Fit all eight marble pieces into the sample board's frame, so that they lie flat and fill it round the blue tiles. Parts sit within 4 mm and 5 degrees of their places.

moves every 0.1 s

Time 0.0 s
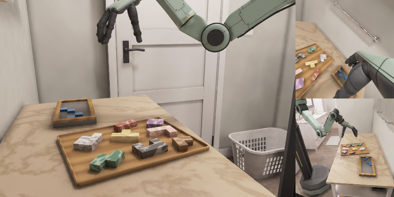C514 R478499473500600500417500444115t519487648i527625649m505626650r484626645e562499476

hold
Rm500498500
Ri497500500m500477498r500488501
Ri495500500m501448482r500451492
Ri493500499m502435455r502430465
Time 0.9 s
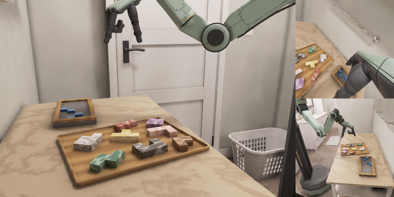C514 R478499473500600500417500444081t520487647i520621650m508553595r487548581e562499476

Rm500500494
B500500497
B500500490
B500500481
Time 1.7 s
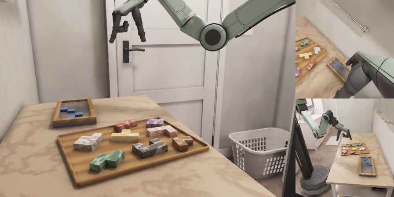C514 R481499498500600500410500457081t520487647i520621650m508553589r487548580e564499488

B500500444
B500500440
R501500501 B500500437
B500500436
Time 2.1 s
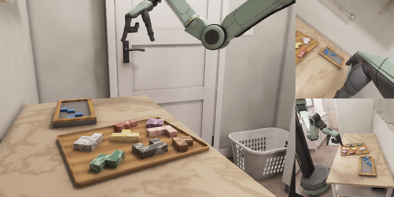C514 R491499531500600500403500474081t520487647i520621650m508553589r487548580e570499504

B500500437
B500500439
B500500442
B500500446
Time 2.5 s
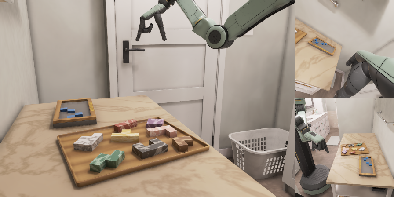C514 R506499560500600500400500493081t520487647i520621650m508553589r487548580e579499520

B500500452
R500499499 B500500460
B500500468
R499500498 B500500477
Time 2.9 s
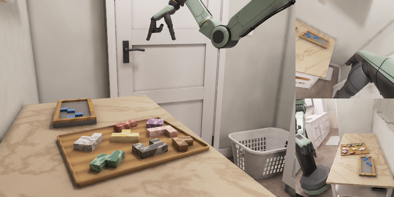C514 R518499577500600500400500504081t520487647i520621650m508553589r487548580e587499529

B500500486
R498500499 B501500494
B509500499
B522500501
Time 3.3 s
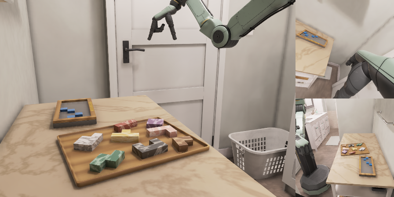C514 R518499579499600500400499506081t520487647i520621650m508553589r487548580e587499531

B535500501
B544500501
R497502500 B547500501
B545500501
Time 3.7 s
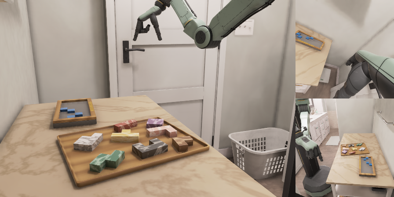C514 R497500580500600500400500506081t520487647i520621650m508553589r487548580e569499532

B537500500
B524500500
B510500500
hold
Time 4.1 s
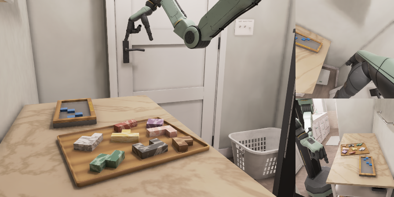C514 R488500581501600500400501506081t520487647i520621650m508553589r487548580e557499532

hold
hold
hold
hold
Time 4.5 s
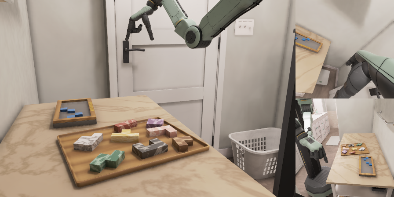C514 R489500581500600500400500506081t520487647i520621650m508553589r487548580e558499532

hold
hold
hold
hold
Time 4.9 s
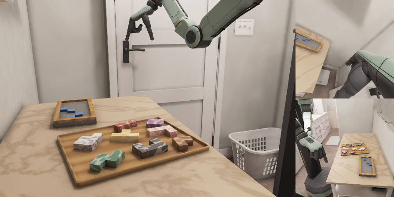C514 R489499581500600500400500506081t520487647i520621650m508553589r487548580e558499532

R495503491500497500500t500502500i500499500
R491506480500494500500t500505501i500496500
R487510468500490500500t500508501i500493500
R483513459500487500500t500509501i500494499
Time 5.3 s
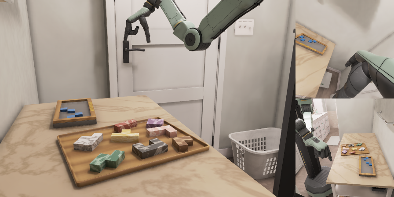C514 R485502573500600500400500497072t520492648i520614652m508553589r487548580e556501529

R481515454500485500500t500511500
R481516452500484500500t500511500i500495499
R481516451499484500500t500511500i500493500
R483517451499484500500t500511500i500490500
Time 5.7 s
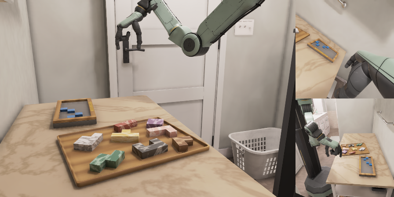C514 R476510549500600500405500470053t520507649i520605650m508553589r487548580e552507519

R485517451499484501500t500504500i500496500r500500499
R486516450499484501500t501516499i501485499m500500497r500500497
R488516450499485500500t499500500i499500500m500500501r500500499
R489517449499485500500t499500500i499499500m500500501
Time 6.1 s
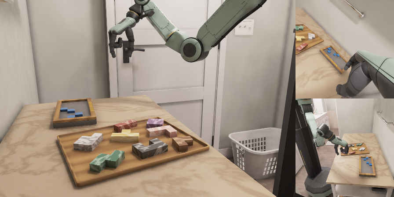C514 R470517526500600500414500448039t520516649i520596650m508553589r487548579e550511508

R492518449500484500500t499496500i499505500
R494517449500484501500r500500501
R496517448499485501500
R498516448499485500500
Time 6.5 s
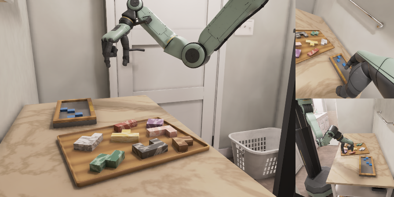C514 R468525503499600500429499429043t519514649i519599650m508553590r487548580e549516498

R501517448499485500500
R503517449499485500500
R505518449499485500500
R506517449499485500500
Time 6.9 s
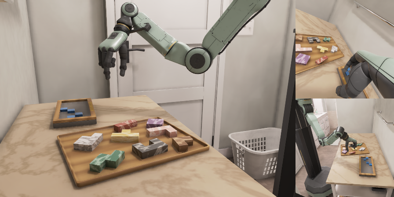C514 R469533480499600500448499415043t519514648i519599650m508553590r487548580e550520487

R507517449499486500500
R508517449499486500500
R510518449499486500500
R511518450499487500500
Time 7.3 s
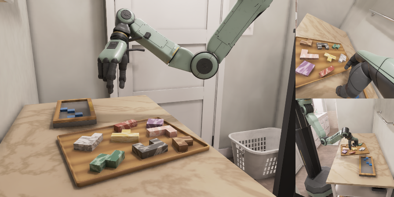C514 R473541457499600499468499405043t519514648i519599650m508553590r487548580e553523477

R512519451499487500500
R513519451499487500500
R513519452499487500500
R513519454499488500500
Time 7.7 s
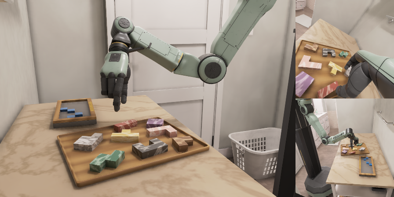C514 R478549436500600499487499401043t519514648i519599650m508553590r487548580e556526468

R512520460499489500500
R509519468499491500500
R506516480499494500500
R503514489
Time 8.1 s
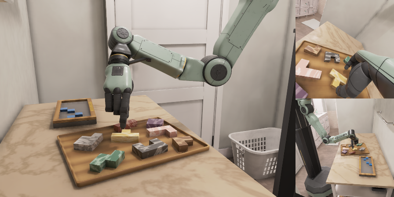C514 R482558423500600498499498400043t519514648i519599650m508553590r487548580e558527463

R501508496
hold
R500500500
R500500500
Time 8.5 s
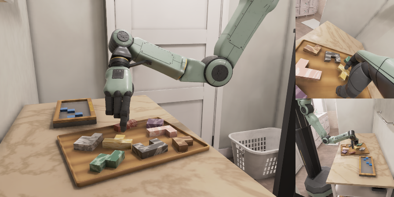C514 R482559423500600498499498400043t519514648i519599650m508553590r487548580e559527463

hold
R499498498500500497500
R497496496500501494500
R494496494500502490500
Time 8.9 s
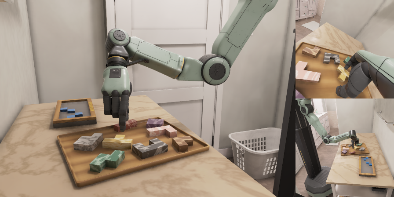C514 R482558421507600498498498400043t519514648i519599650m508553590r487548580e557526462

R493498492500503487500
R492499490499503485500
R492499490499503484500
R492500490499503484500
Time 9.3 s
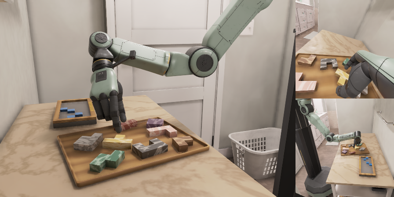C514 R479557417530595496493498400043t519514648i519599650m508553590r487548580e545519460

R493501490499504485500
R494501492499503487500
R495501494499502490500
R497503496499502493500
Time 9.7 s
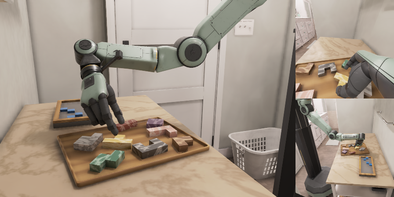C514 R478558413547588493489498401043t519514648i519599650m508553590r487548580e535510459

R499505497499502496500
R499504499499501498500
hold
hold
hold
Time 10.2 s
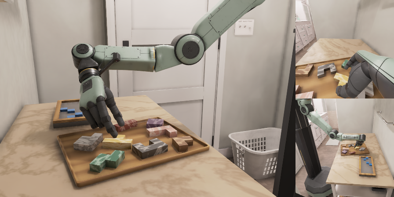C514 R477559413550586492488498401043t519514648i519599650m508553590r487548580e533508459

R500508499
R500516499
R500515500
R500511500
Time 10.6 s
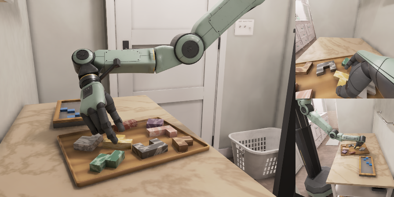C514 R478564413550586492488498401043t519514648i519599650m508553590r487548580e533507458

R500508500
R500507500
R500507500
R500506500
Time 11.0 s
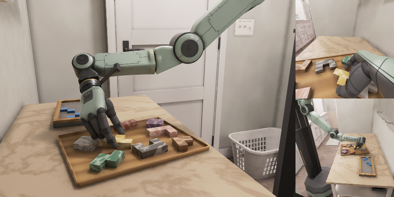C514 R477568413550586492487498401043t519514648i519599650m508553590r487548580e532507458

R500505500
R500504500
hold
hold
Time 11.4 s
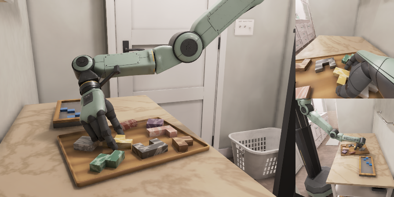C514 R477569413550586492488498401043t520514648i519599650m508553590r487548580e532506458

R501499500t500502500i500498500
R501497500t500505500i500495500
Rt500505500
Rt500505500i500495500
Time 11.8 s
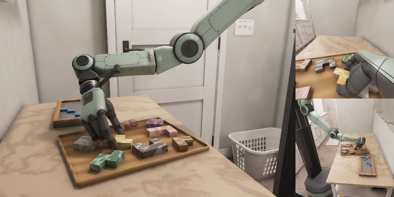C514 R477568413550586492487498401038t520517648i519596650m508553590r487548580e532507458

Rt500499500i500495500
Ri500495500
Ri500495500
Ri500499500
Rt500509500i501492499m500500499r500500499
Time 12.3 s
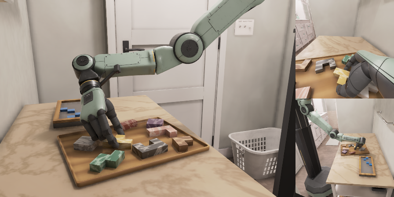C514 R477568413550586492487498401036t520516649i520590650m508553590r487548580e532507458

R500498500t501523497i502480496m500500496r500500497
R500489500t503535492i505467490r500500496
R499480502500501500500t503537490i505464488m500500496
R496477509501507500500t503539489i506462487m500500496r500500496
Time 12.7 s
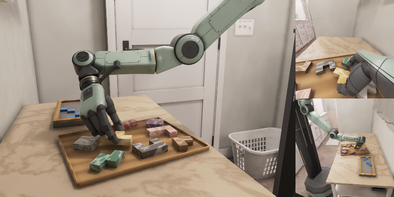C514 R477564413550586492487498401031t519521649i519588650m508553585r487548576e533508459

R492479516500513500500m500500496
R489485520500517500500m500500496r500500497
R488489522500518499500m500500496r500501497
R488493522499519499500
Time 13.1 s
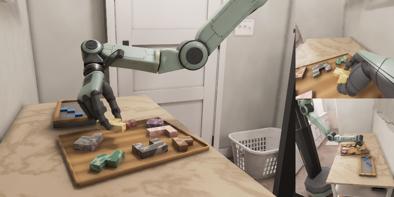C514 R473557421546587481464499407030t519521649i519588650m508553580r487548572e539514465

R489495522500519500500m500500497r500501497
R489495522500518500500m500501497r500501497
R489495521500518500500
R489496521500519500500
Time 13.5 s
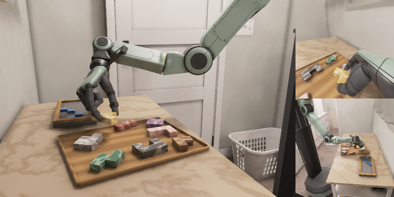C514 R467554430539586468438498421031t519521649i519588650m508554577r487550569e545519470

R489496522500519500500r499502499
R489497522500519500500
R489497521500519500500
R489498521500518500500
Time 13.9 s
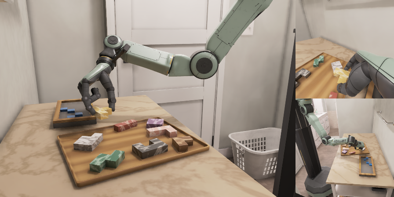C514 R462553439528586458418498443031t519521649i519588650m508554576r486552568e552523474

R489498521500518501500
R489498521501519501500
R490498521501519500500
R490498520500518500500
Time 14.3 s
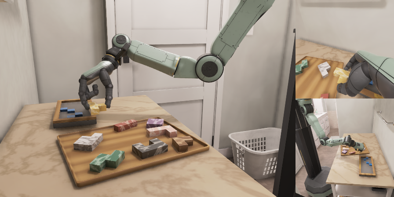C514 R456552448515586452405499469031t519521649i519588650m508554576r486552568e557526475

R489499520500519500500
R489499520500519500500
R490499520500518501500
R490499520501519501500
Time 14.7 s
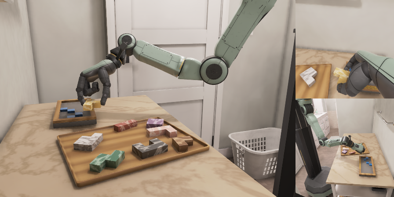C514 R451552457500586449400498497031t519521649i519588650m508554576r486552568e562528476

R489499520501519500500
R489499520500519500500
R489501520500519500500
R489501519501519500500
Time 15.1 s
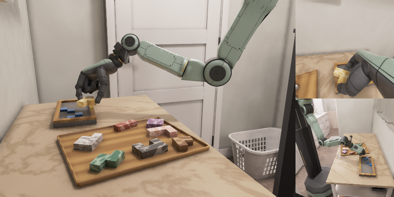C514 R445552467486586451404499526031t519521649i519588650m508554576r486552568e565530475

R490500518501519500500
R490500518501519500500
R489501519501518500500
R488501519501518500500
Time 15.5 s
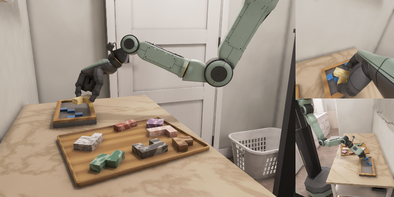C514 R440552476473586458415499553031t519521649i519588650m508554576r486552568e565530474

R488501519501519501500
R489502519501519501500
R489503518500519500500
R488503518500519500500
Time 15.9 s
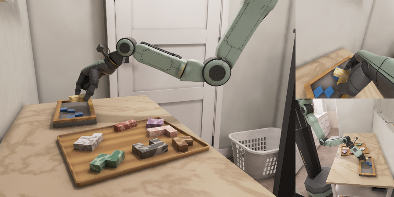C514 R434553485461586467434499575031t519521649i519588650m508554576r486552568e562529473

R488504518501519500500
R488505518501519499500
R489506517501519499500
R490506515501516500500
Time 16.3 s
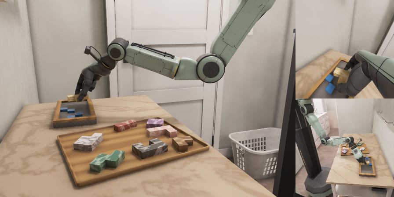C514 R429556493454586480458499591031t519521649i519588650m508554576r486552568e556525472

R492508512501513500500
R495510509500509500500
R497511505500506500500
R499507503
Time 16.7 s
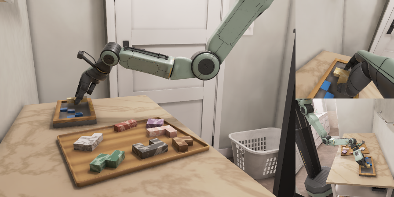C514 R426560498451586487472499596031t519521649i519588650m508554576r486552568e551523471

hold
hold
hold
R500500502
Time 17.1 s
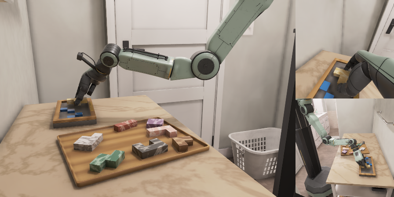C514 R426561498451586487472498596031t519521649i519588650m508554576r486552568e551523471

R500501503
R500501503
hold
R500500500
